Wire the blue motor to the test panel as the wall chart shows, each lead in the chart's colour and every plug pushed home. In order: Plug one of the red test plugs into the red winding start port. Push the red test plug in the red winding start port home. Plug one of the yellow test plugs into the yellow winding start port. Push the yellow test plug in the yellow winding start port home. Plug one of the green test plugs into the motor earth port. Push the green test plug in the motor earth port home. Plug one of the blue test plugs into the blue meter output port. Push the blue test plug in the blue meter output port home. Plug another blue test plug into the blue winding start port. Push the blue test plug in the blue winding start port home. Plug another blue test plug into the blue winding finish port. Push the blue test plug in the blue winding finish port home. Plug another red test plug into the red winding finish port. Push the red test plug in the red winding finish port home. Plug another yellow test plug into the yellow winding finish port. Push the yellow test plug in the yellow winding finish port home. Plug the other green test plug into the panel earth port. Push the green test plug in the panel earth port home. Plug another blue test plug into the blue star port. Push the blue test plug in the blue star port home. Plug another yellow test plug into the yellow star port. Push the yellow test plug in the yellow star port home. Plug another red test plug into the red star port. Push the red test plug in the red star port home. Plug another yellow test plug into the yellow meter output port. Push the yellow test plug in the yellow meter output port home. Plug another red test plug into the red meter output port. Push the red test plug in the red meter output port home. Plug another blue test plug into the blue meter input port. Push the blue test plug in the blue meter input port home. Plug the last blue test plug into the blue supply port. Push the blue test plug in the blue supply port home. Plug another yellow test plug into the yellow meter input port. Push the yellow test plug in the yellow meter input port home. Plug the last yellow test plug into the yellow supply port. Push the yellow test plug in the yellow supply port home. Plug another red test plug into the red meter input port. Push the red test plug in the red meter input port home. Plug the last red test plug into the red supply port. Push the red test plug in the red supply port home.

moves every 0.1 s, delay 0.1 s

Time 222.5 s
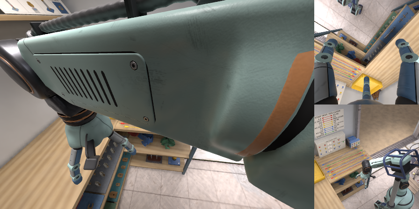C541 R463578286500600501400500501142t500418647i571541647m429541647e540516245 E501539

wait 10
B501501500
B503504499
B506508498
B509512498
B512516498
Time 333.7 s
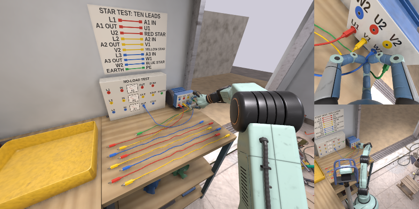C532 R562601413449563559572493570007t500488633i510506633m490506634e562539299 E476530

Rt500507495i492495494m509495493
Rt500511492i488493490m514492488
Rt500509494i490494493m512493491
Rt500509494m513493490
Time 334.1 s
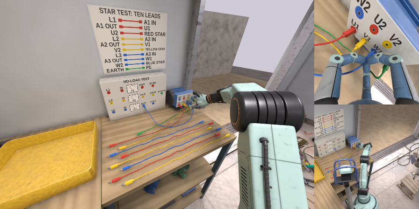C532 R562601413449563559572493570005t500488634i508505631m490505634e562539299 E476530

R499500503t500509494
R498500505t500510493i493496496m514492489
R496500507t500511492i492495495m515491488
R495500509
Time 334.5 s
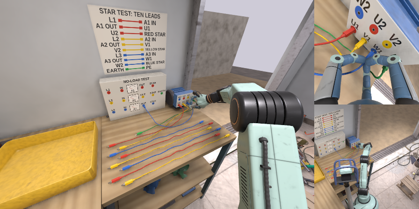C532 R562601414449563558571493570002t500489634i504502629m491505634e562539300 E476530

R495500510
R495500511
R495501509
hold
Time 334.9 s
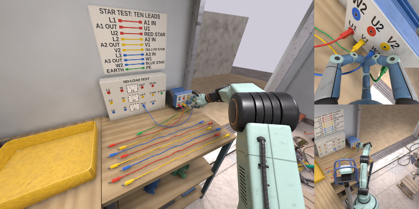C532 R561601416449563558571493570002t500488633i504501628m490504634e562540301 E476530

hold
R496502506t500511493i494497496m514493489
R497502504t500504496i501501500m507498494
R498502502t500497498i509506503m498502497
R499501499t500494500i511507505m495504499
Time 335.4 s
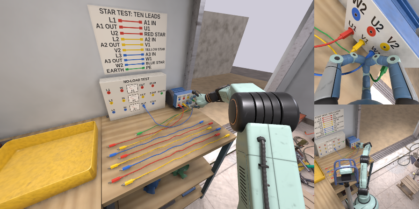C532 R561601415449563558571493570002t500488633i504502628m490505633e562540301 E476530

R501500495i513508506m494504500
R503499493t500495501i512507506
R506495491i505503502m498501500
R508492489500502500500i501500500
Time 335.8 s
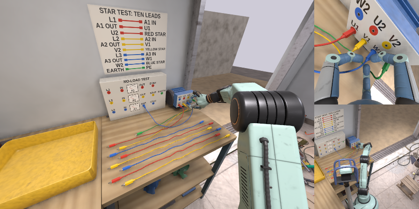C532 R562601413449563559572493570021t500482633i517510633m485509633e562539299 E476530

R509488485499508498500t500501500i498499499
R509488481499515496500t500501500
R507489476498523494500
R505494474497528492500
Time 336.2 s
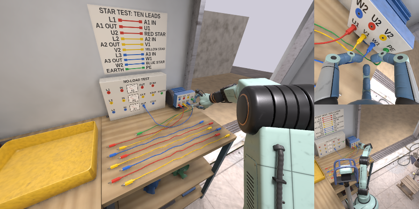C532 R567596406462565566582491557020t500482633i516509633m485509632e559532291 E476530

R502498474496529492500
R501501475496528492500
R501502479496525493500
R500503483496521495500
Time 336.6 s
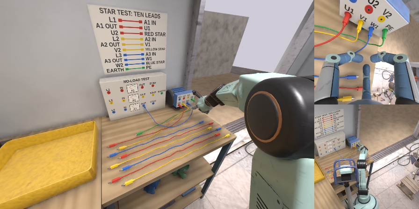C532 R569596395498571571597483520020t500482633i516509632m485509632e548523273 E476530

R499505485496519496500
R499505485496519496500
R499506485495521496500
R500507485494524496500
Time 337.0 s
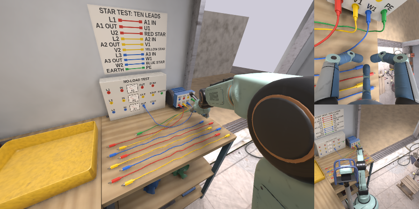C532 R569598388522574564597478493020t500482633i516509632m485509632e545521267 E476530

R501509486494526497500
R501510487494527497500
R501510489494525497500
R500508492495520498500
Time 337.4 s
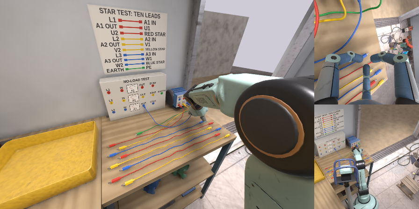C532 R570602381546577544587472459020t500482633i516509632m485509632e544522271 E476530

R500505496496512499500
R500503498498505500500
R500501500
hold
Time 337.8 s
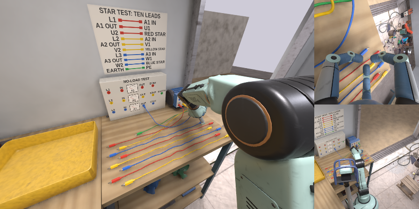C532 R570604379552578534580469448020t500482633i516509632m485509632e543525277 E476530

hold
R504506502
R508511505500501500500
R512517508
R513519508500501500500
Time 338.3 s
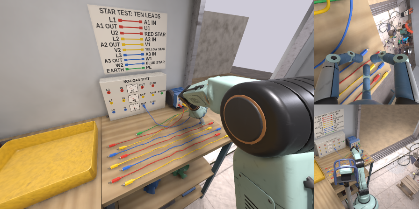C532 R572606381552578533579469447020t500482633i516509632m485509632e543526279 E476530

R509518506
R505515503
R502511501
R501507501
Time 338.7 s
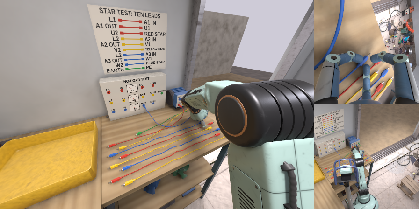C532 R576614383553579532579469446020t500482633i516509632m485508632e544528284 E476530

hold
R501504501m499500501
Rm499500502
hold
Rt500504500i496497500m502498501
Rm503497501
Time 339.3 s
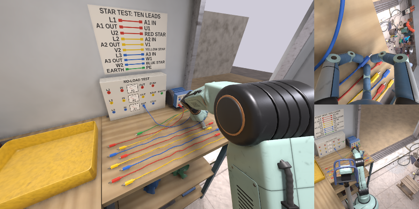C532 R576615383553579532579469446019t500483632i516509632m486509632e544528285 E476530

Rt500505500i496498500
Rt500504500i496498500m503497500
Rt500499500i496498500m499499500
Ri496498500
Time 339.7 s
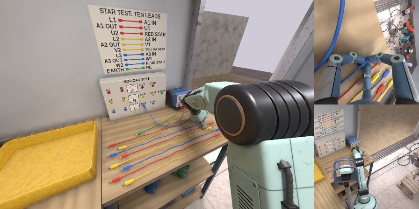C532 R576615383553579532579469447010t500487633i511506633m489509633e544528285 E476530

R501503501i496497500
Rt500500501i499500500
Rt500502499i498499498m502497499
Rt500504498i496498496m504496497
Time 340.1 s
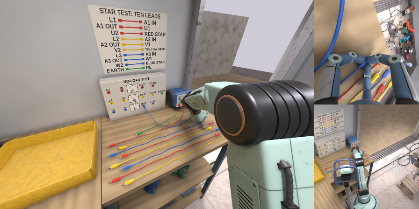C532 R576615383553579532579469446009t500486633i508505633m489509632e544528285 E476530

hold
R501500501i497498498
R500495501
R498485499
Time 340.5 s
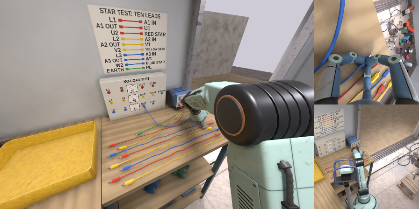C532 R576614383553579532579469447007t500487632i506503630m489509632e544528284 E476530

R495476497m503496498
R494474496t500502499i500500501m502496499
R495478497
R497488498m502497498
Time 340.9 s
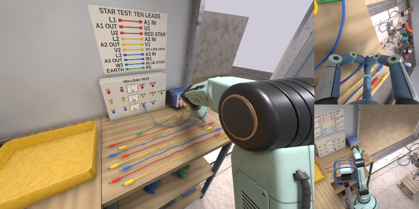C532 R574605382553578533579469447006t500487633i505503630m489508633e543526280 E476530

hold
hold
hold
hold
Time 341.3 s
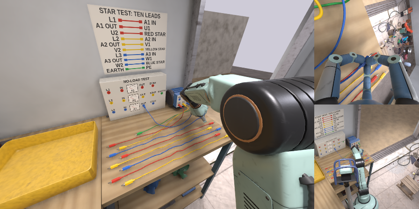C532 R573603382553578533579469447006t500487633i506503630m489508633e543526279 E476530

R497497502500495499500
R494494504500489499500
R490489506501481499500
R487485509501474499500
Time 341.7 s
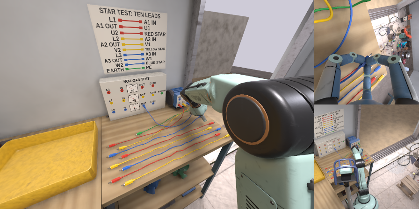C532 R572601383549578539584468456007t500487633i506503630m488508633e543525277 E476530

R484482511502470499500t500503498i499499499m503497497
R483481512502468499500
R482481511502467500500t500504498m504497497
R482482511502467500500
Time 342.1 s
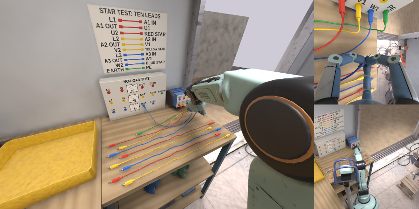C532 R564594388529576558594467497006t500487633i505503630m488508633e544521269 E476530

R482485512502467500500
R483489512502468500500
R483493512502468501500
R482497512503469501500
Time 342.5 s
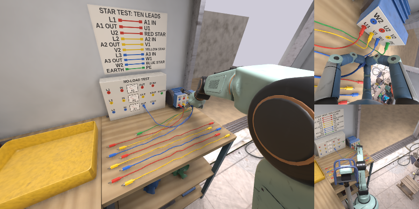C532 R555588393499574567585465540006t500487633i505503630m489508633e545521267 E476530

R484500514503473501500
R485503515502479501500
R489504513501487501500
R493503510
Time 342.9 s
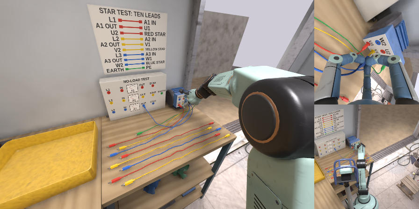C532 R548588399475572564566464566006t500487633i505503630m488508633e547523274 E476530

R497501505500498501500t500502498i500500501m503497498
hold
R500500500
hold
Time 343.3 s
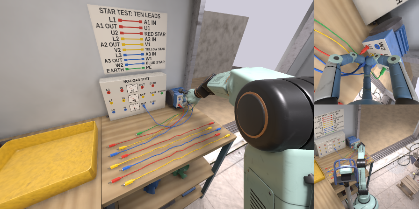C532 R547588401472572564564464568006t500487633i505503630m488508633e548525278 E476530

hold
R498500504
R497501508500499500500
R495502511501498500500
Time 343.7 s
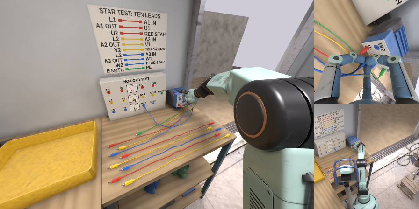C532 R546588402472572564564464568006t500487633i505503630m488508633e548525278 E476530

R495501513501498500500
R495500511
R496500509
R497500506
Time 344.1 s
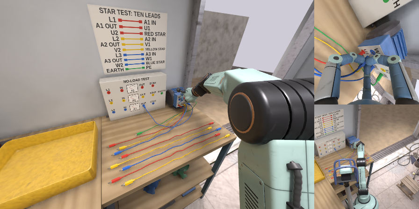C532 R544589407471572563562464569006t500487633i505503630m488508633e548527282 E476530

R498500505501499500500
hold
hold
Rt500503498m504498497
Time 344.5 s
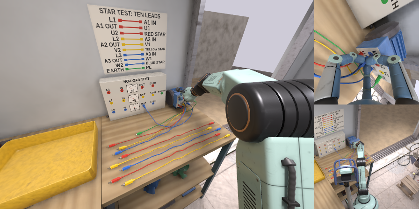C532 R544589409470571564562463570006t500487633i505503630m488508633e549528284 E476530

hold
R499500501500500501500t500504497i499500499m505497496
R499500501504501502500t500507496i495498497m508495494
R499500500508501504500t500510493i492495493m512493490
R499499501508501504500t500509494i493496495m511493491
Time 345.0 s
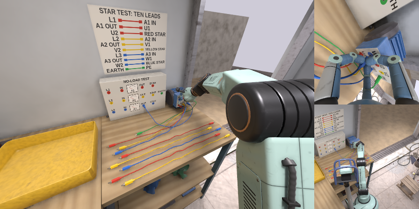C532 R543589409470569565563463569006t500487632i505503630m488508633e548528284 E476530

R499499502507501503500t500507495i496497497m510494492
R499499504t500508495i497498499m511494492
R498500504t500509493i496498498m513493490
R498500504t500511493i495497498m514492489
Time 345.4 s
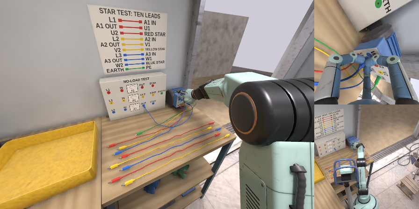C532 R543588409467561572565459564004t500487633i503502627m488508633e548527282 E476530

Rt500511492i495497497m515491488
Ri495497498
hold
hold
Rt500508494i496498499m511493491
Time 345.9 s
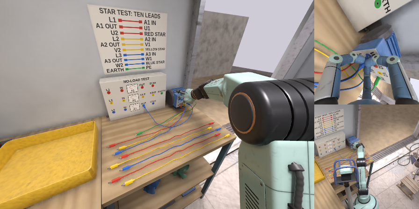C532 R543588410467561572565459564004t500487633i502502627m488508633e548527282 E476530

R500499500t500503498i499499499m504497497
R500499499t500499500i501500500m499501500
R501500498t500497500i503502500m497502500
R502501495498500500500t500494500i505503500m495503500
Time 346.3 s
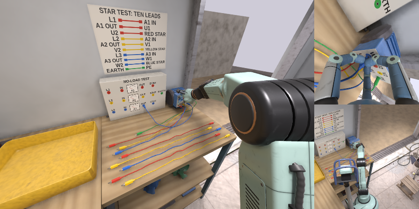C532 R543588409467561572565459564005t500487633i503502627m488509633e548527282 E476530

R504502493496500499500i509505503m496501500
R504503492496500498500t500498500i509505504m499499500
R504503492496501498500i507504504
R502502495497501498500i505503503
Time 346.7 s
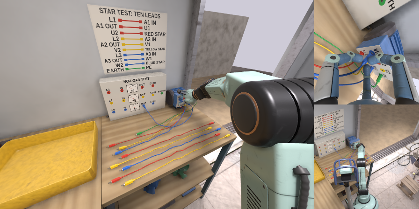C532 R544589406469565569565461566017t500482633i511507630m484510633e548526281 E476530

hold
hold
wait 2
Rt500506500i496498501m505497500
hold
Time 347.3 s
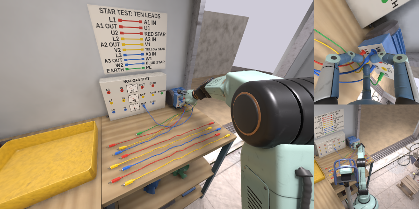C532 R545590406470567568565462566019t500482633i515509632m485509633e548526280 E476530

Ri496497500
Rt500505499i495497499m505497499
Rt500505500i495497500m505497500
Rt500502500i499500500m502498500
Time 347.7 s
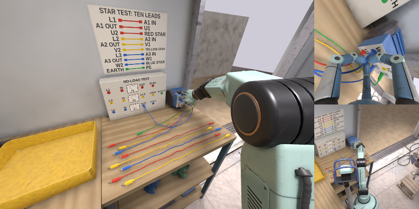C532 R545590406470567568565462566008t500488633i511506633m490506633e548526280 E476530

Rt500503497i495497496m505497495
R500501501t500509493i489493491m512493490
Rt500510493i487492491m514492489
R499500502t500509495i490494494m512493492
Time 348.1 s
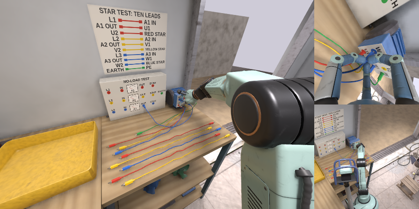C532 R545590406470567568565462566006t500489633i509505632m490506634e548526280 E476530

R498501504t500509494
R497501507t500510493i491495495m513493490
R496501510t500511492i491495495m515492489
R495500511t500512492i492496495m516492488
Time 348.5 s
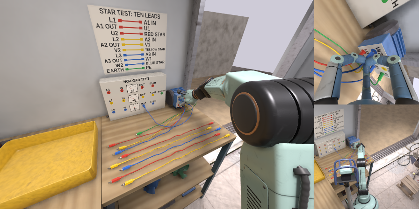C532 R544590406470567568564462566002t500489634i504502629m490505634e548526281 E476530

R494501512i493496495
hold
hold
hold
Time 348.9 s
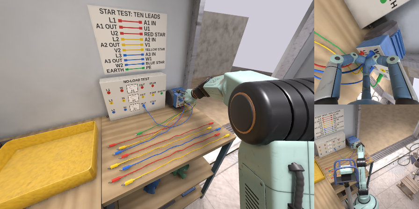C532 R544590408470567568564462566002t500488634i503502628m490505634e548527283 E476530

hold
R496501506m515492488
R497501505t500508494i498499498m511495491
R498501502t500500497i506503502m502500496
R499501500t500495499i511507504m496503498
R501501497t500493500i512507505m495504499
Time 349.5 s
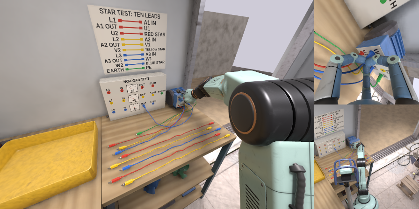C532 R544589407470567568565462566002t500489633i504502628m490505633e548527282 E476530

R502500494i513507506m494504501
R504496492i507504503m497502501
R505492489500501500500t500499500i502501501
R507490488499506500500t500501500i499499500
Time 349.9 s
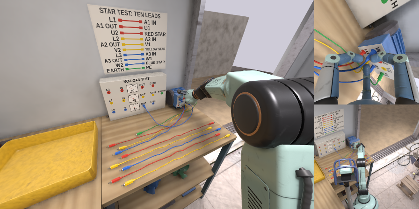C532 R545589405470567568565462566021t500482633i517509633m485509632e548525279 E476530

R510489488498512500500t500501500
R513492487497520500500
R517497486497527499500
R521503486497529499500
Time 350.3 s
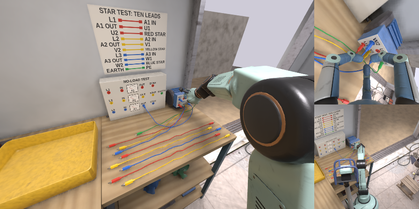C532 R550585400482568571575463554019t500483633i516509633m485509633e546522272 E476530

R524506485497530500500
R528510483496531500500
R531514481496531500500
R533517480497532500500
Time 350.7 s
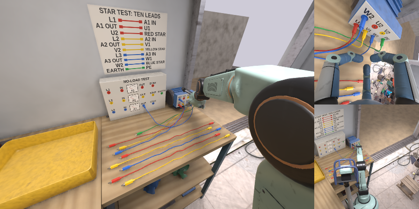C532 R561588393513572568592465519019t500483633i516509633m485509633e545520266 E476530

R533518480497533501500
R531519481497534501500
R528520482497533501500
R524519485497532502500
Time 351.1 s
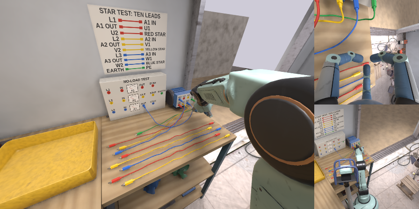C532 R575595384541575552591468476019t500483633i516509633m485509633e545521269 E476530

R520517488497529502500
R513513491498523501500
R507508495499516501500
R503504497499509500500
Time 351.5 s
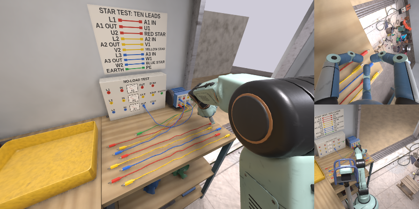C532 R584602378555578530575469441019t500483633i516509633m485509633e545525277 E476530

hold
hold
R506505502500501500500t500498500i501501500m499500500
R511510505
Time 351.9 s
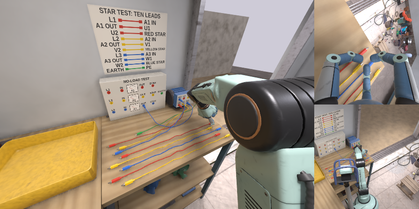C532 R585603377557578525570469436019t500483633i516509633m485509633e545526279 E476530

R516515508500502500500
R518517509500503500500
R515517507
R508515503500501500500
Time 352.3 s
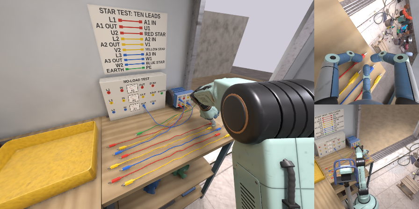C532 R592609380558578523568469434022t500481633i517509633m484509633e547529285 E476530

R499511499
R494507498
R493505498
R496504498
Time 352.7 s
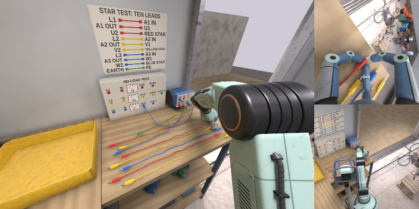C532 R592614380558578522567469433022t500481633i517509633m484509633e547530287 E476530

R498504499m499500500
hold
Rt500498501
Rm498499501
Rt500504501i495497500m502497501
Rm503497501
